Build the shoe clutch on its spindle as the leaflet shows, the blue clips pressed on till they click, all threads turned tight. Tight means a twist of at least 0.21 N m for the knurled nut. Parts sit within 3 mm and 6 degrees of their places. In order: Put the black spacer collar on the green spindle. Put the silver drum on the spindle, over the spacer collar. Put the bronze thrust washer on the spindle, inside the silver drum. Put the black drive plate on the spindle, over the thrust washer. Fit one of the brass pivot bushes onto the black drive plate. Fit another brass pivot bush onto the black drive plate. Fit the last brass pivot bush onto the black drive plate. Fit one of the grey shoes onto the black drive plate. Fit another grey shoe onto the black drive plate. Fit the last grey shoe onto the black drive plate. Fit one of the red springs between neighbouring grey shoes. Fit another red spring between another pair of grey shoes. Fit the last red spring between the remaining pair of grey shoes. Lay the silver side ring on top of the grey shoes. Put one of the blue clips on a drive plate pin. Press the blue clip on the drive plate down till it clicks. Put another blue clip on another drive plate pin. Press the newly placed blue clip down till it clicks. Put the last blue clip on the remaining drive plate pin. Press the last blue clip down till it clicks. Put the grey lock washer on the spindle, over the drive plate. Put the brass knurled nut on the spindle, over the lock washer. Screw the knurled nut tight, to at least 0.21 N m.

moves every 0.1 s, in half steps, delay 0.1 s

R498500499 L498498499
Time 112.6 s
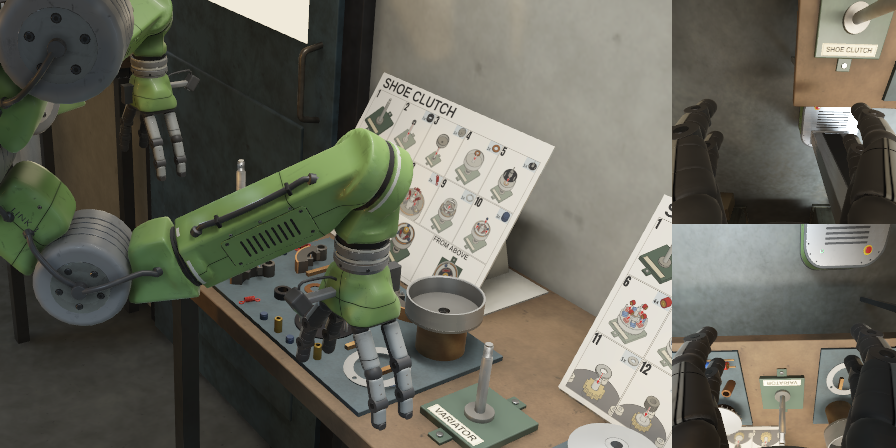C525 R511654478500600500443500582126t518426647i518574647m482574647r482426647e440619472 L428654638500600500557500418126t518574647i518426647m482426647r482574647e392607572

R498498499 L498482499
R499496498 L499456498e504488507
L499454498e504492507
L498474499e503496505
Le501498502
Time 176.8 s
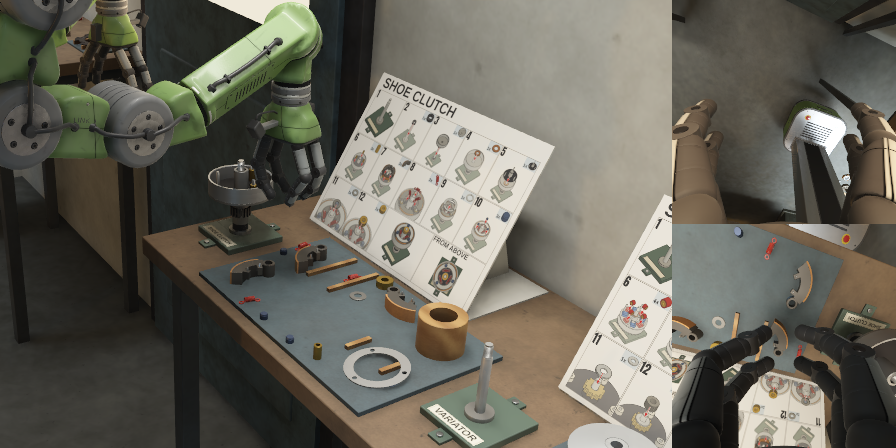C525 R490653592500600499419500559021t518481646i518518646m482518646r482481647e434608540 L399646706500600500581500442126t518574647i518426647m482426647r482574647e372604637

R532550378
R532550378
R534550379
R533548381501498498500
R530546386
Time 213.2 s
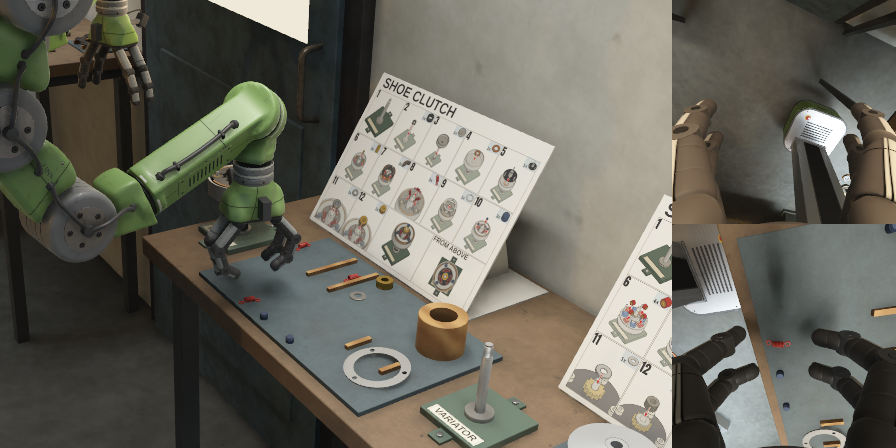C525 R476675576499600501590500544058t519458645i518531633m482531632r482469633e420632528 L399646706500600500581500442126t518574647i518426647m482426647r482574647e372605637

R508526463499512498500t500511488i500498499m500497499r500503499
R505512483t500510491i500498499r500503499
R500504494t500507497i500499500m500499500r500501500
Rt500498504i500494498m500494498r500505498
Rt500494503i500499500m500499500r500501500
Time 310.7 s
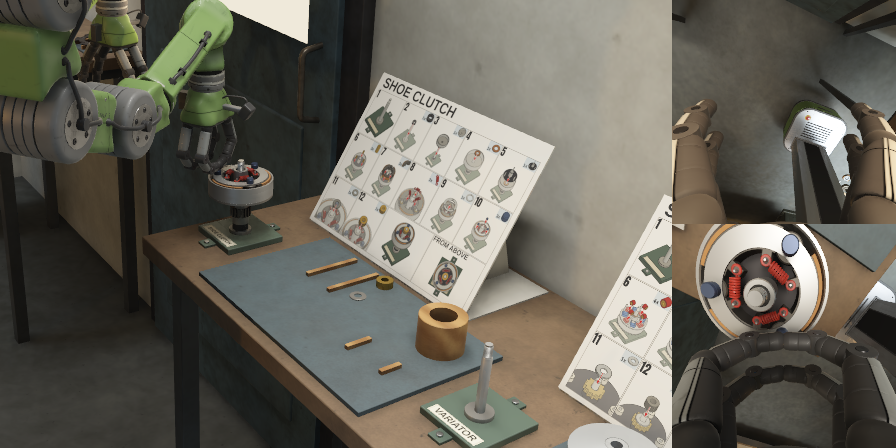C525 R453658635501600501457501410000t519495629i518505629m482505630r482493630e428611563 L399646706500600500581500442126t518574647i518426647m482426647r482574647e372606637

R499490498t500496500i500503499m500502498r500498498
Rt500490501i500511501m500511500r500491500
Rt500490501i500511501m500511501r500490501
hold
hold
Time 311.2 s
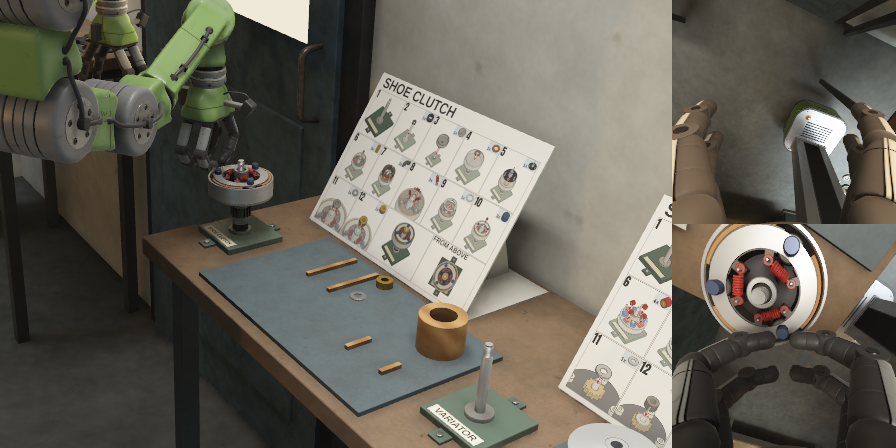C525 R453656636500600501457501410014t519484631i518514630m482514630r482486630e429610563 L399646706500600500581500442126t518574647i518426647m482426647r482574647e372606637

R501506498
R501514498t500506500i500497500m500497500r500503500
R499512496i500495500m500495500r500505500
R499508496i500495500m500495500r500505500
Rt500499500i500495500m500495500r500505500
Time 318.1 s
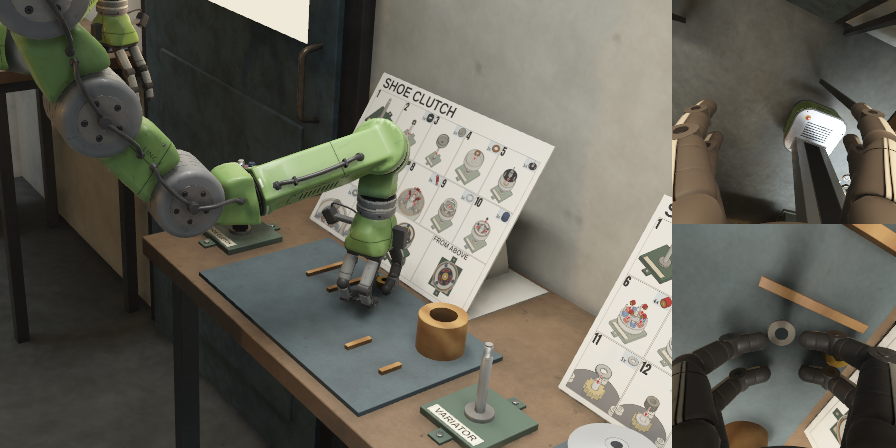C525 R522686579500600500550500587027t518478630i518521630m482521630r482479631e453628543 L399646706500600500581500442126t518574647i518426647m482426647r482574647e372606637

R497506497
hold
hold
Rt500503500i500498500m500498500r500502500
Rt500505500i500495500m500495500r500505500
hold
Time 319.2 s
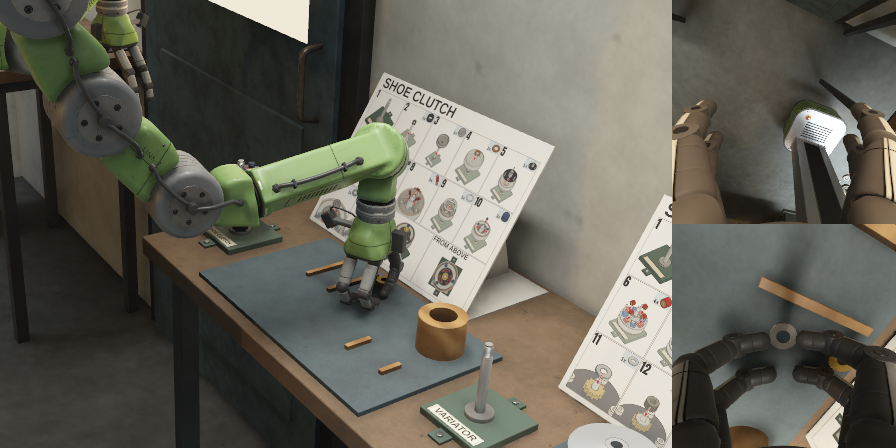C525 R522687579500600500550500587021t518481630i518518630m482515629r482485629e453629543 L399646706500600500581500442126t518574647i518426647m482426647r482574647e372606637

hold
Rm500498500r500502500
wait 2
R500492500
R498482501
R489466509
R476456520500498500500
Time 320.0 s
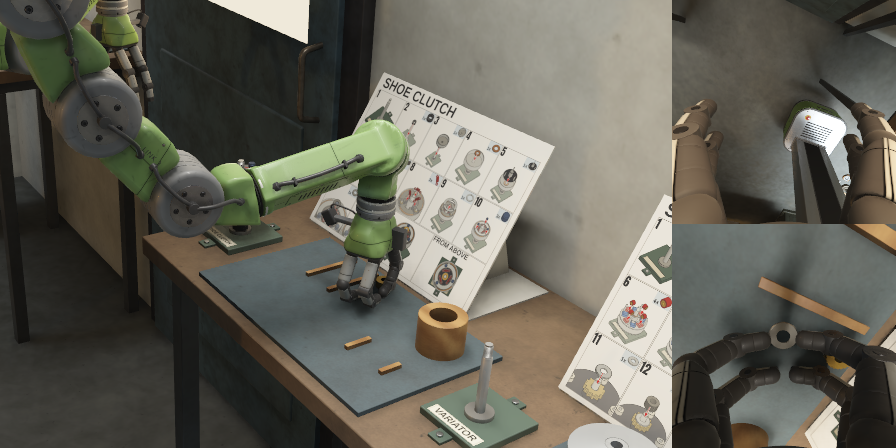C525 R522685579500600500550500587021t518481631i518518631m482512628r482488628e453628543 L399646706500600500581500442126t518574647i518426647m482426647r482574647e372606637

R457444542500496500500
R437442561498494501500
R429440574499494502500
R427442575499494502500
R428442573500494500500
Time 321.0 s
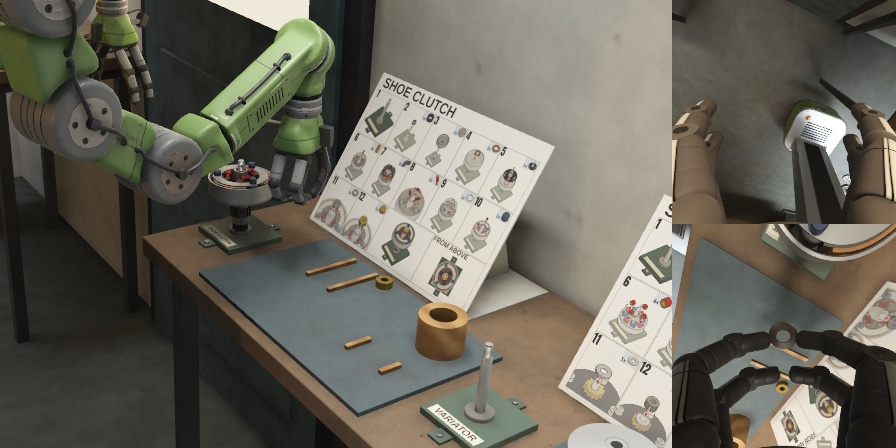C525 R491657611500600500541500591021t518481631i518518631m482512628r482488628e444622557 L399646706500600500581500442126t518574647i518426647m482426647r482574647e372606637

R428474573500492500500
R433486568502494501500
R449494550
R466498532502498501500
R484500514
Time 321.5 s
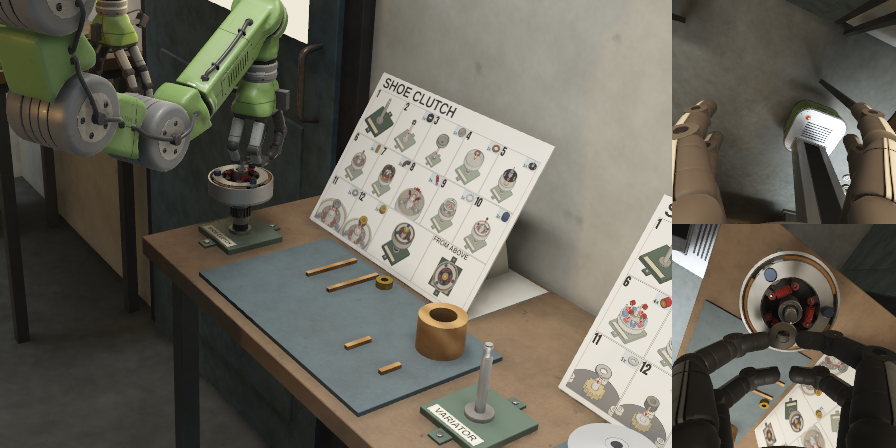C525 R472651630500600499536501593021t518481631i518518631m482512628r482488628e438616567 L399646706500600500581500442126t518574647i518426647m482426647r482574647e372606637

hold
R499496496
Re498462491
Re498462493
Re498462493
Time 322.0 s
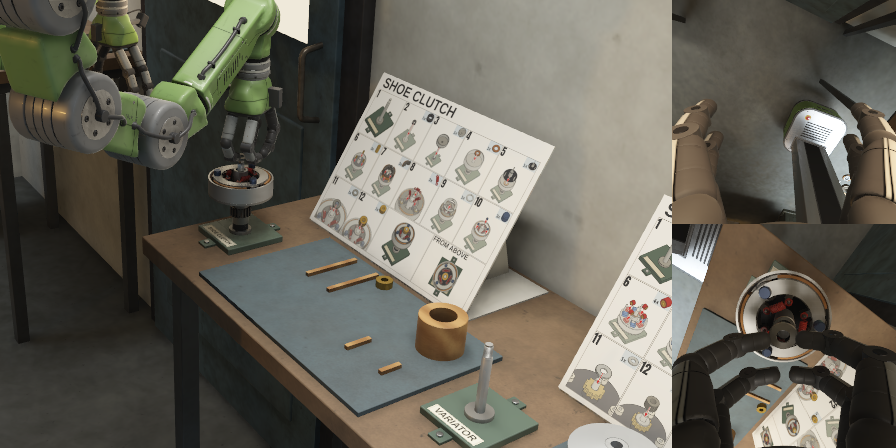C525 R471651632500600500536500593021t518481631i518518631m482512628r482488628e438616568 L399646706500600500581500442126t518574647i518426647m482426647r482574647e372606637

Re498462493
Re498462493
Re498462493
Re498462493
Re498462493
Re498462493
Re498462493
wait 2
R501500496500498500500
R501502496
R501510496e499500502
R501516496e498502499
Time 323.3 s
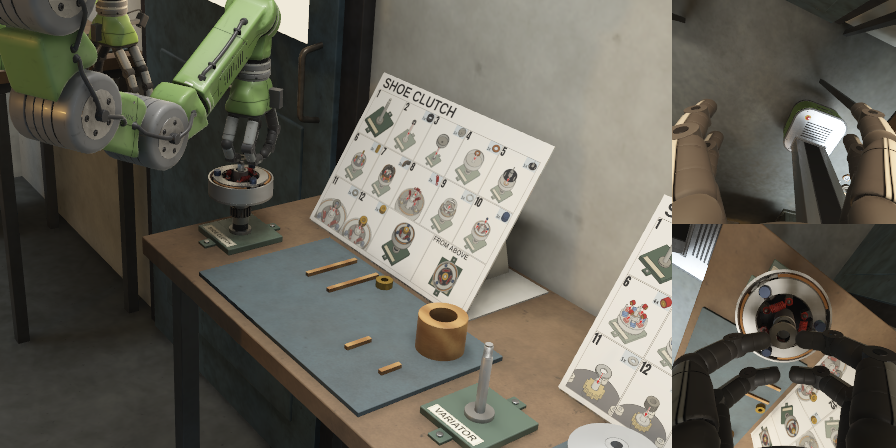C525 R471651632500600500535500594021t518481631i518518631m482512628r482488628e438616568 L399646706500600500581500442126t518574647i518426647m482426647r482574647e372606637

R499520496e498506499
R499518498500500500500e499508498
R499510498e500504500
hold
hold
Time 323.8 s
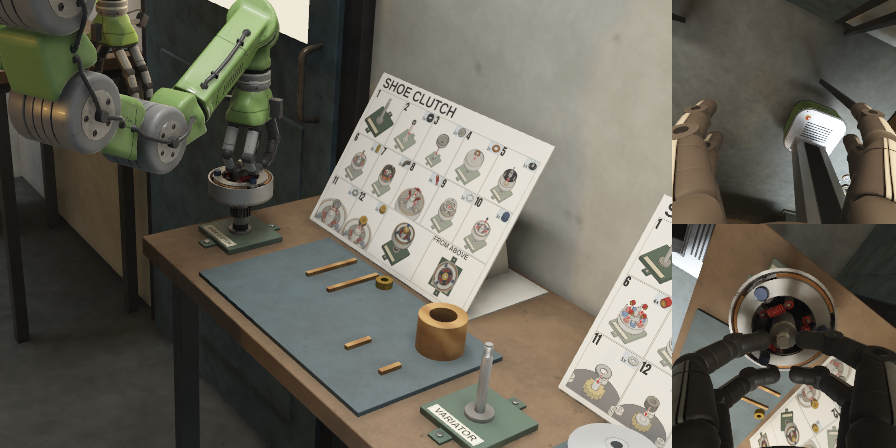C525 R471656632500600499535501594021t518482631i518518631m482512628r482488628e438617567 L399646706500600500581500442126t518574647i518426647m482426647r482574647e372606637

R499500496t500503498i500495498
R499502496t500501499i500498499
Rt500499500i500501500m500501500r500499500
Rt500498500m500502500r500498500
R501486498t500497500i500503500m500503500r500497500
R499472498t500494500i500507500m500509501r500490501
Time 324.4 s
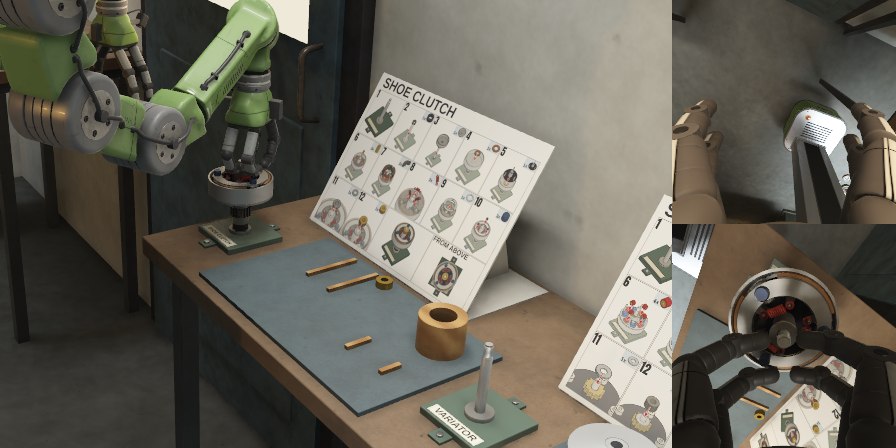C525 R471655632500600499535500594024t518480631i518519631m482514628r482487628e438617567 L399646706500600500581500442126t518574647i518426647m482426647r482574647e372606637

R499468498m500511502r500489502
R499474496i500504500
R499484498r500495501
hold
hold
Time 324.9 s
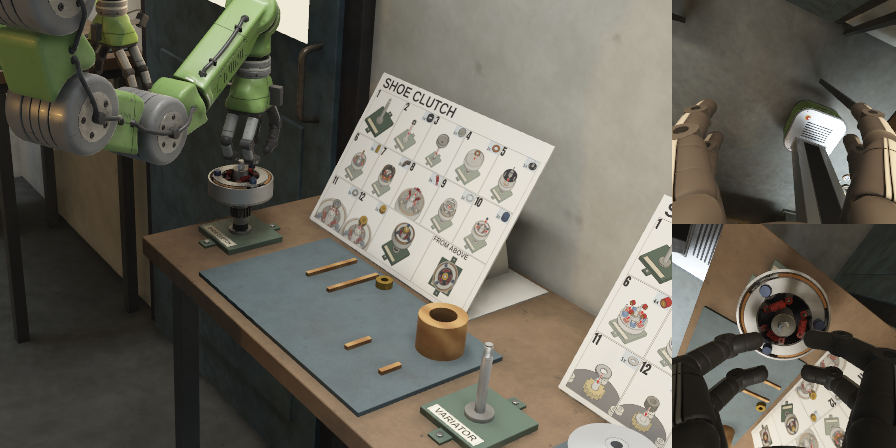C525 R471650632500600499535500594035t518475631i518525631m482524630r482475630e438614567 L399646706500600500581500442126t518574647i518426647m482426647r482574647e372606637

hold
Rm500501501
Rt500495506i500506506m500506506r500494506
Rt500482513i500520514m500521514r500479514
Rt500463516i500537516m500538516r500463516
Rt500462509i500540508m500540509r500460509
Rt500473502i500527501m500528501r500472502
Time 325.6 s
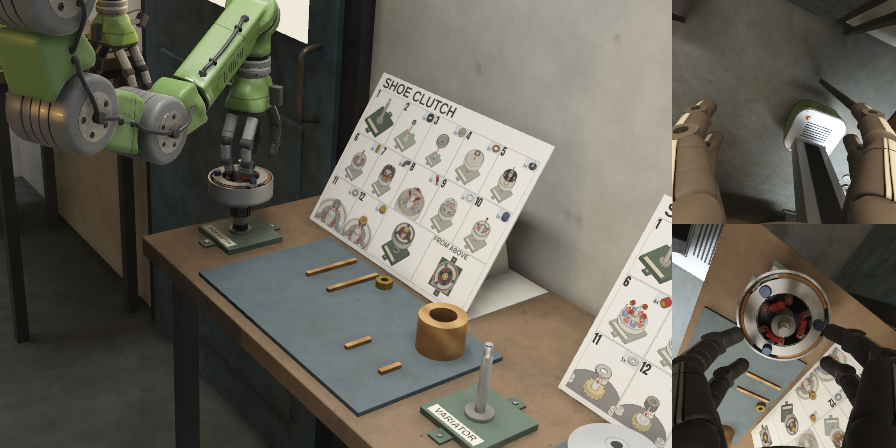C525 R471650632500600499535500594107t518439648i518562648m482562648r482439648e438614567 L399646706500600500581500442126t518574647i518426647m482426647r482574647e372606637

Rt500487499
Rm500504499
Rm500501500
R504500493500502500500t500503500i500497500m500497500r500503500
R522506479500506500500t500509500i500491500m500491500r500509500
R546512461500514500500t500511500i500488500m500488500r500512500
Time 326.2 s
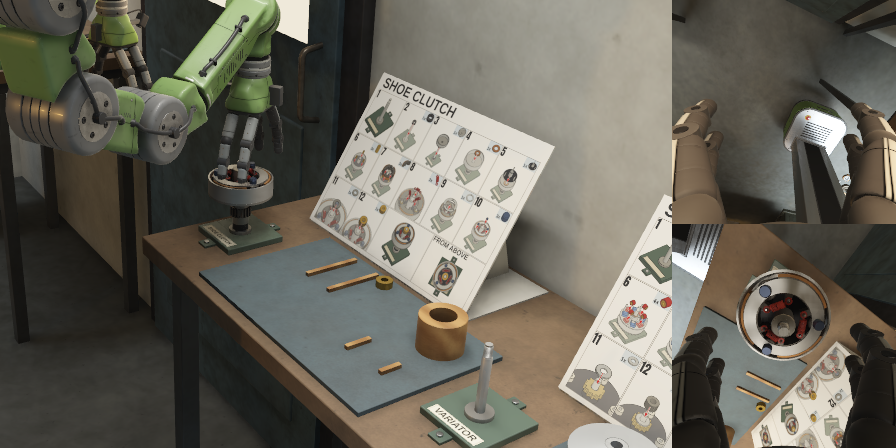C525 R472650631500600499536501593126t518428647i518571647m482572647r482428647e439615567 L399646706500600500581500442126t518574647i518426647m482426647r482574647e372606637

R573522441500520500500t500510500i500489500m500489500r500511500
R591530428500526500500t500507500i500489500m500489500r500510500
R596532423500528500500t500505500i500489500m500489500r500510500
R598532424501528498500t500505500i500489500m500489500r500510500
R598532424501528498500t500506500i500489500m500489500r500510500
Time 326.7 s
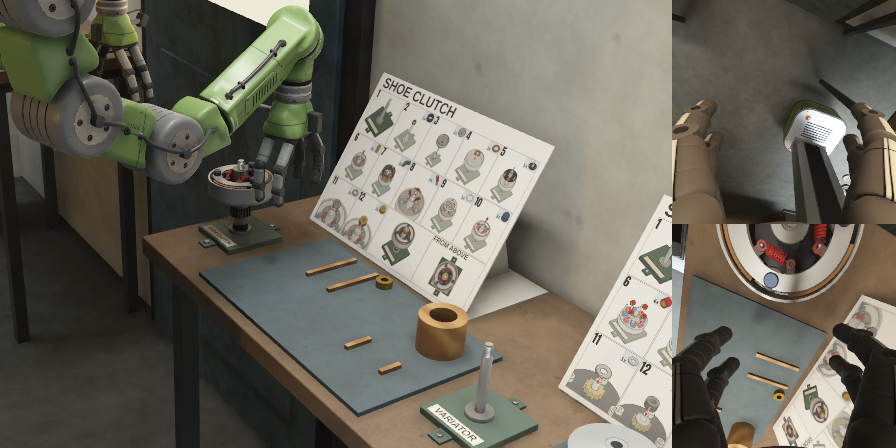C525 R493657615499600499554501584094t518443647i518552647m482553647r482446647e447619559 L399646706500600500581500442126t518574647i518426647m482426647r482574647e372606637

R596532423501530498500t500507499i500489500m500488500r500510499
R596532423501530498500t500508500i500488500m500488500r500511500
R596532423501528498500t500509500i500488500m500488500r500512500
R591530426500526500500t500509500i500488500m500488500r500512500
R583526434501524498500t500509500i500494500m500490500r500512500
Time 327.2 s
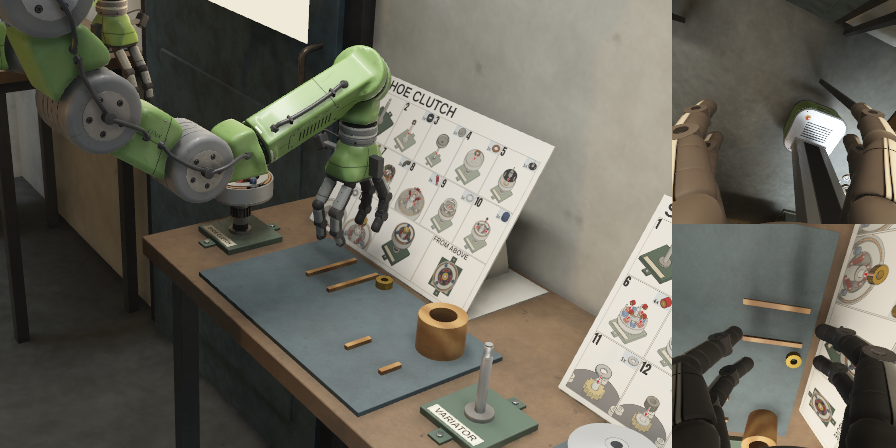C525 R519667596499600500574501567064t518455647i518535647m482536647r482462647e459620552 L399646706500600500581500442126t518574647i518426647m482426647r482574647e372606637

R562520449501518498500t500509500i500495500m500495500r500505500
R541512466501512498500t500512500i500496500m500496500r500505500
R519504483t500502499i500497499
Rt500504499i500491498m500491498r500510498
R498498499t500503500i500499500m500499500r500502500
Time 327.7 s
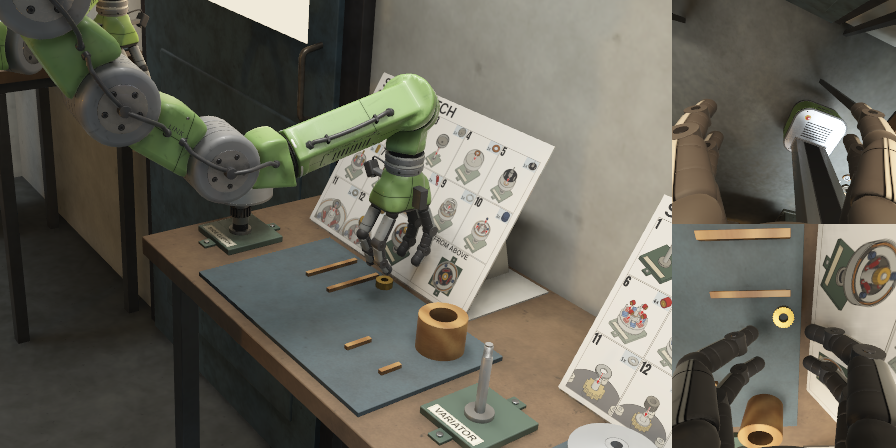C525 R532671586499600500582500557045t518468647i518528647m482527647r482471647e464618550 L399646706500600500581500442126t518574647i518426647m482426647r482574647e372606637

Rt500505500
Rt501500500i500502500r500498500
R498498499500502500500t500503500i500501500m500502500r500498500
R498508499t500502500i500501500r500499500
R498526499
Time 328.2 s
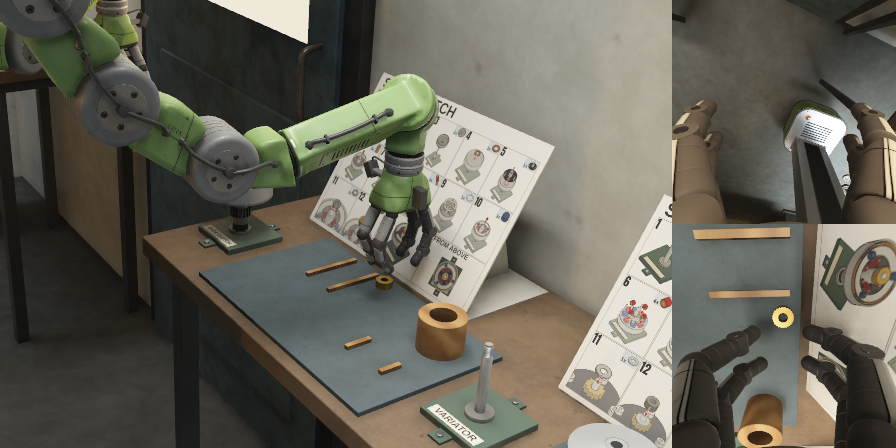C525 R532671587500600500582500557039t519472647i518526646m482526647r482474646e464618550 L399646706500600500581500442126t518574647i518426647m482426647r482574647e372606637

R498536499
R496534499
R496528499501500498500
R496522499
R498516499
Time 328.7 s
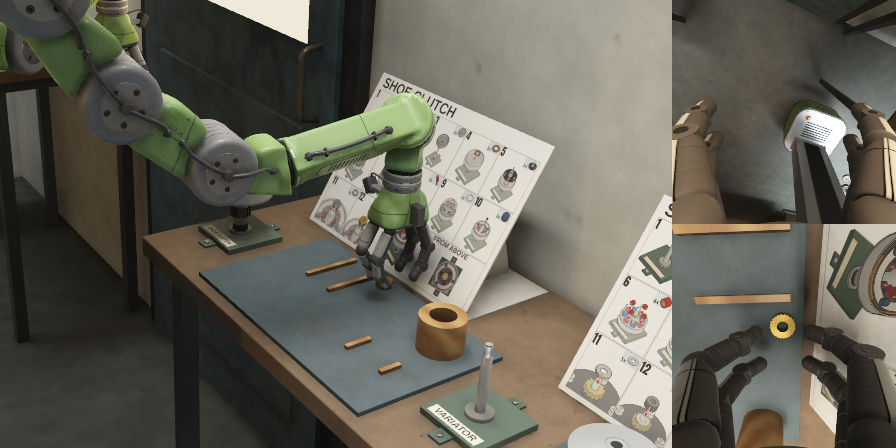C525 R531679587500600500582500557039t518473647i518527646m482527647r482473646e464620550 L399646706500600500581500442126t518574647i518426647m482426647r482574647e372606637

R499514498
R499512498t500505500i500495500m500494500r500505500
R499508498t500511500i500489500m500489500r500511500
Rt500512500i500489500m500488500r500512500
R499500498t500501500i500498500m500498500r500502500
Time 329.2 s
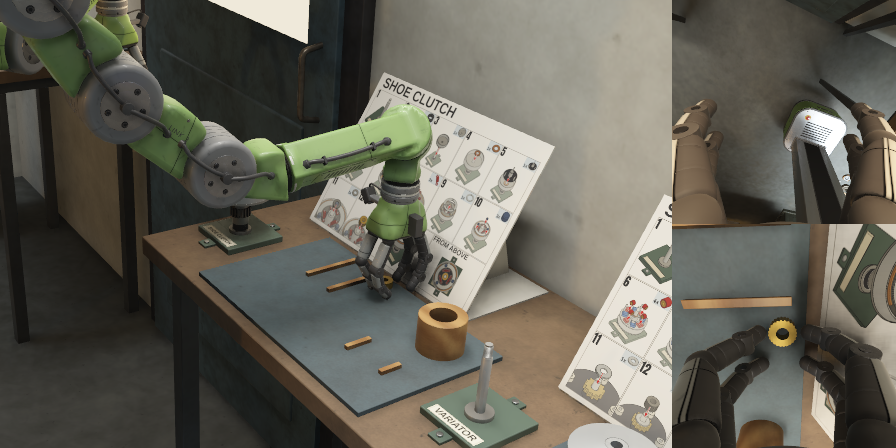C525 R531683587500600500582500557025t518480647i518521647m482520647r482480647e463620550 L399646706500600500581500442126t518574647i518426647m482426647r482574647e372606637

Rt500503497i500493497m500495497r500505497
Rt500509496i500485494m500489495r500511495
Rt500513495i500481492m500484493r500516493
Ri500483493m500488495r500511495
Rt500514495i500481493m500492497r500508497
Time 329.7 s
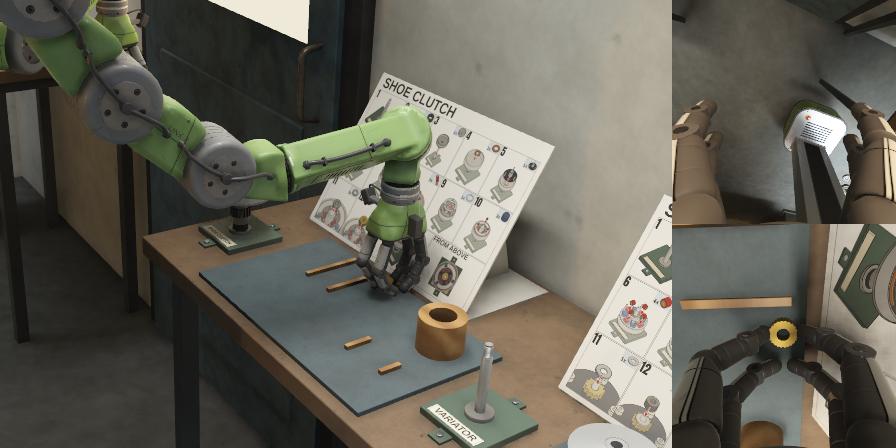C525 R531683587500600500582500557022t518481646i518519646m482506642r482494641e463620550 L399646706500600500581500442126t518574647i518426647m482426647r482574647e372606637

Rr500506498
hold
hold
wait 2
R498490499
R498480499500498500500
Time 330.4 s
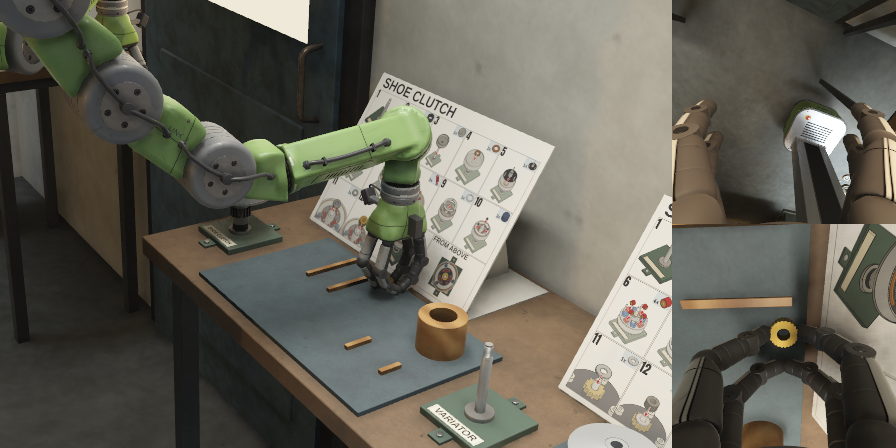C525 R531683587500600500582500557022t518481646i518519646m482506642r482494642e463620550 L399646706500600500581500442126t518574647i518426647m482426647r482574647e372606637

R493470502500486500500
R486466506500468500500
R478470512500448500500
R470478517500430500500
R466482517499422502500
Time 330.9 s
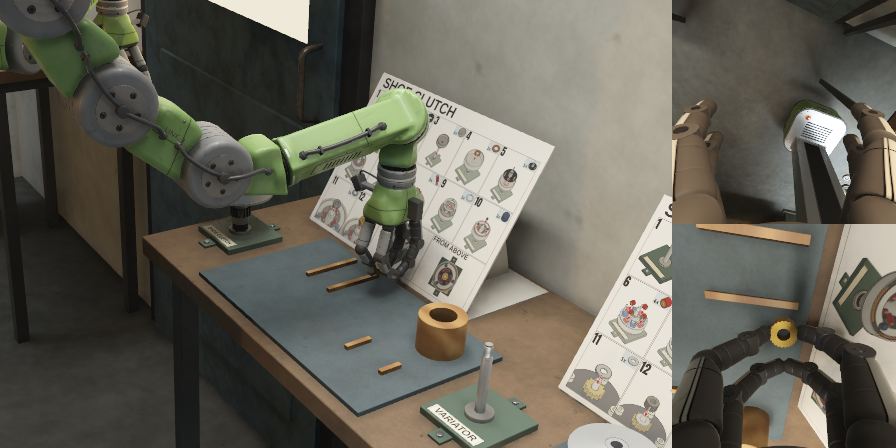C525 R529676588501600500568499573022t518481646i518519646m482506642r482494642e462620550 L399646706500600500581500442126t518574647i518426647m482426647r482574647e372606637

R468482518500420500500
R469482520500420500500
R468482518500422500500
R468482518499422502500
R468482518499420502500
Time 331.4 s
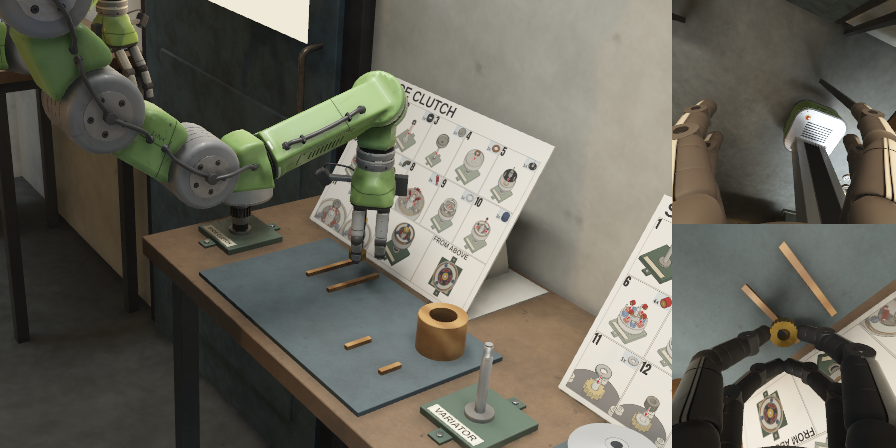C525 R520671594501600500497500600022t518481646i518519646m482506642r482494642e456621551 L399646706500600500581500442126t518574647i518426647m482426647r482574647e372606637

R467482520500420500500
R468482518500420500500
R468482518500420500500
R468482518500422500500
R468482518500422500500
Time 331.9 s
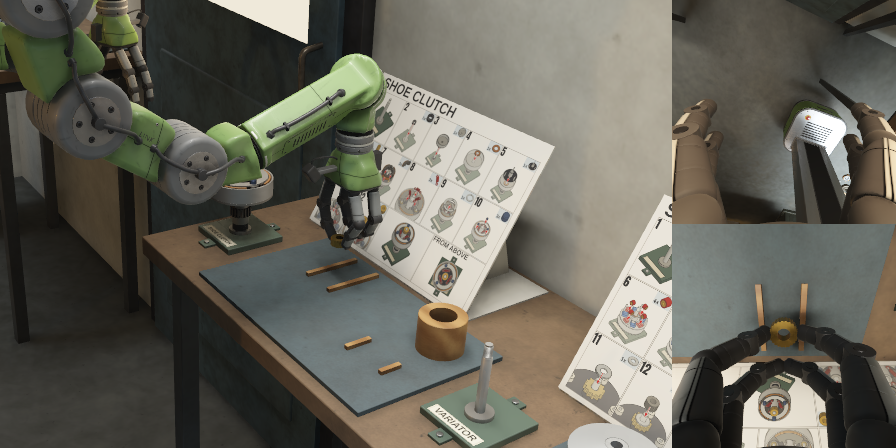C525 R512667600501600500431500572022t518481646i518519646m482506642r482494642e452621553 L399646706500600500581500442126t518574647i518426647m482426647r482574647e372606637

R467482520499420502500
R468482518499420502500
R468482518499420502500
R468482518500422500500
R468482518500422500500
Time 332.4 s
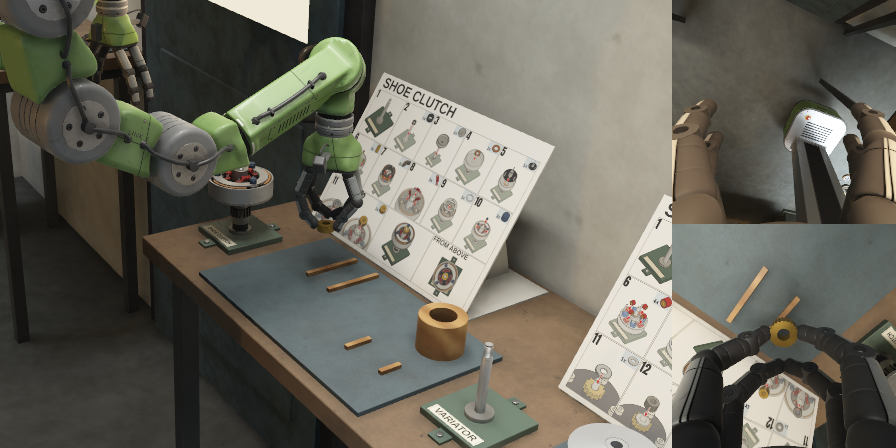C525 R503662605500600500400500509022t518481646i518519646m482506642r482494642e448618554 L399646706500600500581500442126t518574647i518426647m482426647r482574647e372606637

R468482518502422501500
R468482518502420501500
R468482518500420500500
R468480518500420500500
R468482518499422502500
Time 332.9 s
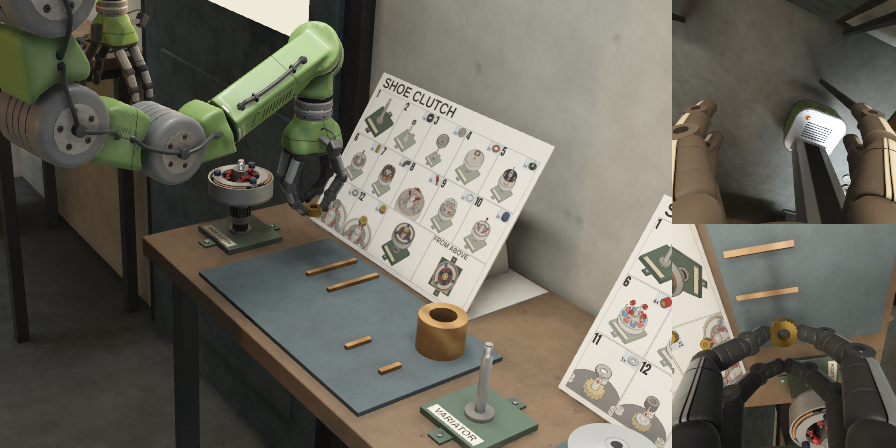C525 R496658610500600500415500447022t518481646i518519646m482506642r482494642e445615555 L399646706500600500581500442126t518574647i518426647m482426647r482574647e372606637

R468482518500422500500
R468482518500420500500
R468482518502420501500
R468482518502422501500
R470482517500422500500
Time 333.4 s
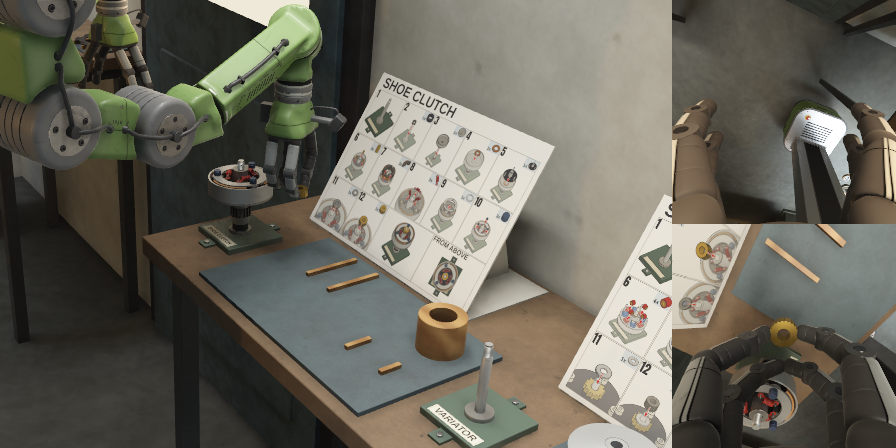C525 R488654616500600500472500404022t518481646i518519646m482506642r482494642e441610557 L399646706500600500581500442126t518574647i518426647m482426647r482574647e372606637

R468482516500420500500
R468482516500420500500
R468480518500422500500
R470480519500422500500
R468482518501420502500
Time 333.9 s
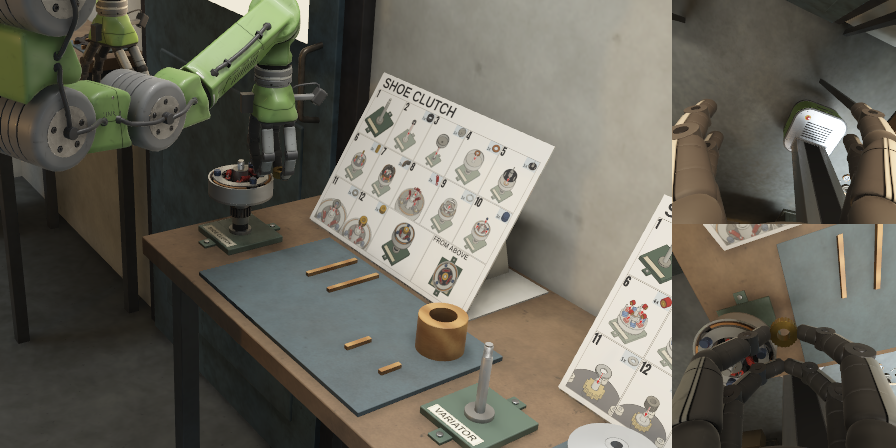C525 R479649621500600499548499412022t518481646i518519646m482506642r482494642e437603559 L399646706500600500581500442126t518574647i518426647m482426647r482574647e372606637

R468482518501420502500
R468482518500422500500
R468482516500422500500
R468482516502422501500
R471486515502426501500
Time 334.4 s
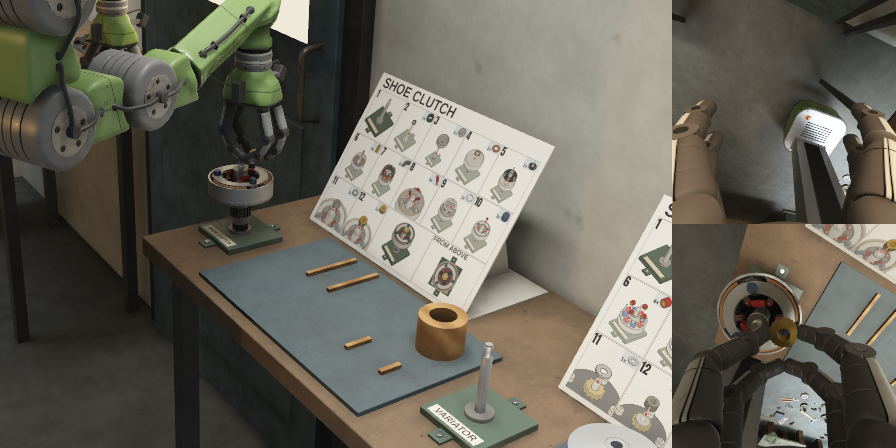C525 R471645626500600499592500460022t518481646i518519646m482506642r482494642e435598560 L399646706500600500581500442126t518574647i518426647m482426647r482574647e372606637

R478502511500448500500
R488518505500472500500
R496516501502488501500
hold
hold
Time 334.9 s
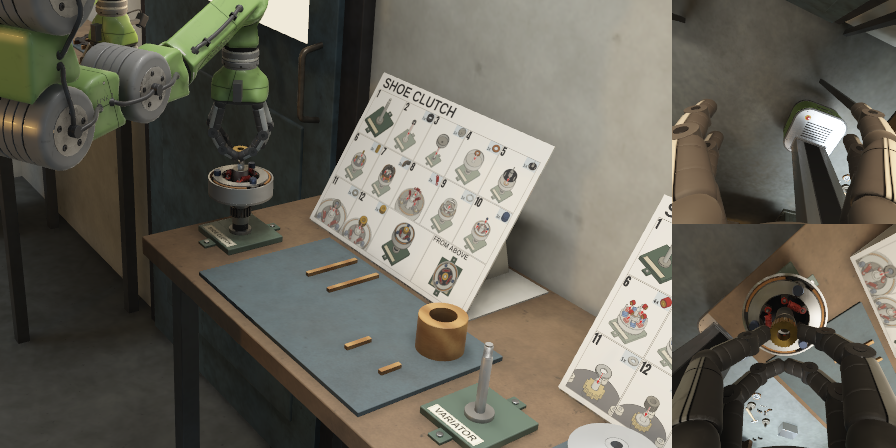C525 R467646629500600500600500500022t518481646i518519646m482506642r482494642e433597561 L399646706500600500581500442126t518574647i518426647m482426647r482574647e372606637

hold
R502500494499500498500
R502504492
R500510492499500498500
R499514496
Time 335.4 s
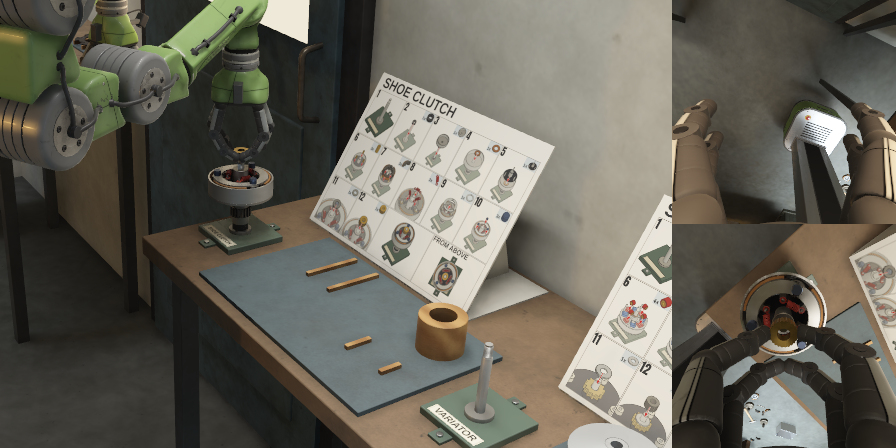C525 R467647629501600499600499500022t518481646i518519646m482506642r482494642e433598560 L399646706500600500581500442126t518574647i518426647m482426647r482574647e372606637

R501516498
R501514498
R499508496
hold
hold
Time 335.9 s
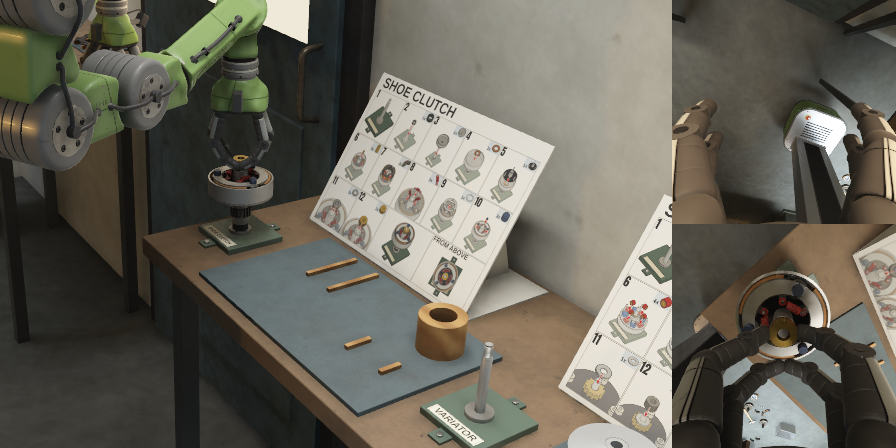C525 R467650629502600499600498500022t518481646i518519646m482506642r482494642e433599560 L399646706500600500581500442126t518574647i518426647m482426647r482574647e372606637

R497500497500528500500
R490500497500560500500
R487500501500588500500
R486500504500604500500
R486500506500612500500
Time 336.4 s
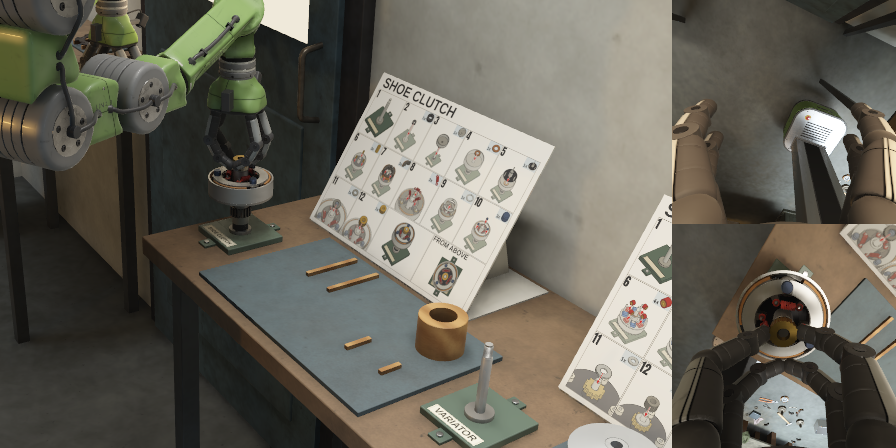C525 R465650629501600499593499463022t518481646i518519646m482506642r482494642e433601561 L399646706500600500581500442126t518574647i518426647m482426647r482574647e372606637

R489500509500614500500
R492500512500616500500
R494500513500616500500
R499500512500614500500
R503500513500614500500
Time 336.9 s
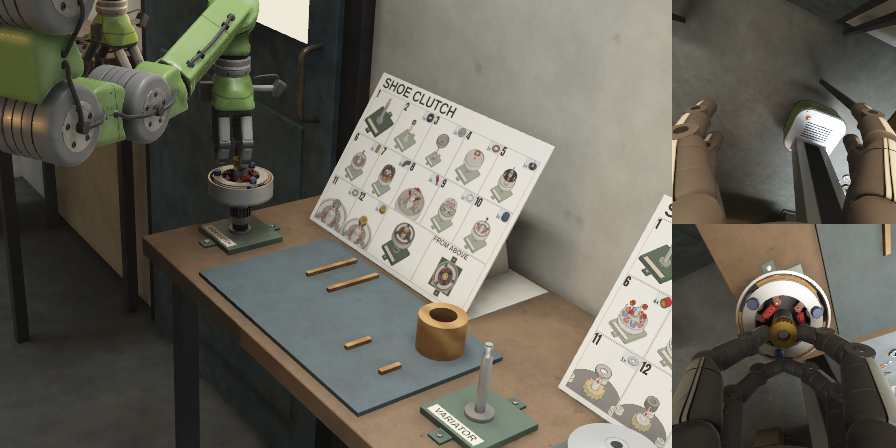C525 R463650633499600499506499400022t518481646i518519646m482506642r482494642e433607565 L399646706500600500581500442126t518574647i518426647m482426647r482574647e372606637

R507500512500616500500
R509500511500616500500
R512500510500614500500
R515500506500614500500
R518500503500616500500e511506511
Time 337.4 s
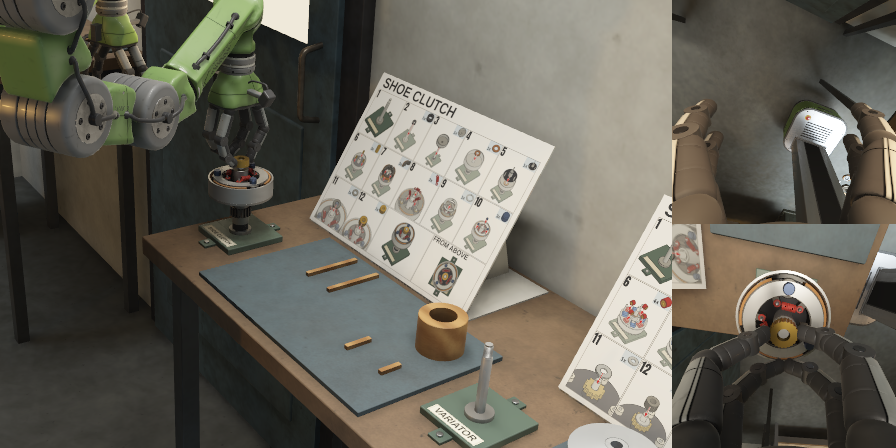C525 R465651637498600500417498444022t518481646i518519646m482506642r482494642e436611570 L399646706500600500581500442126t518574647i518426647m482426647r482574647e372606637

R518500501500616500500e511502505
R518500497500614500500e510502501
R519500493500614500500
R517500490500614500500
R516500486501614498500t500512496i500479492e504510493
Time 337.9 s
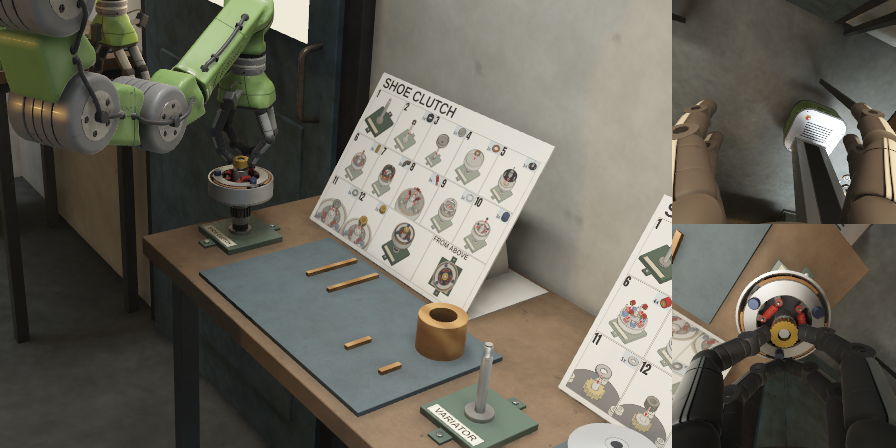C525 R469651637498600501406498534022t518482646i518519646m482506642r482494642e438612570 L399646706500600500581500442126t518574647i518426647m482426647r482574647e372606637

R513500483501614498500e501504490
R509500482500614500500e499502489
R508500479502614501500e497502487 Le501502502
R504500478500614500500
R500500479501616498500
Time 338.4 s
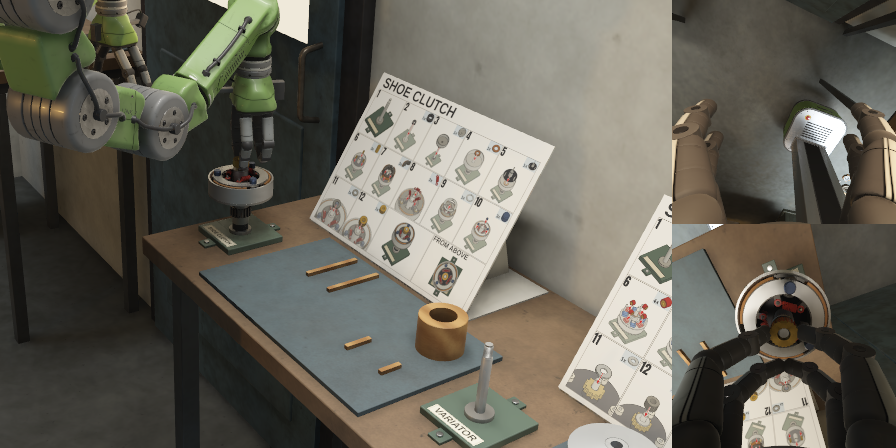C525 R472651633500600502492498600022t518482646i518519646m482506642r482494642e438614567 L399646706500600500581500442126t518574647i518426647m482426647r482574647e372606637

R497500481501616498500
R495500480500614500500
R492500483500610500500t500510496i500485494m500495498r500505498
R491502487500596500500t500503499i500495498m500498499r500502499
R493500490500572500500t500500499i500501500m500501500r500499500
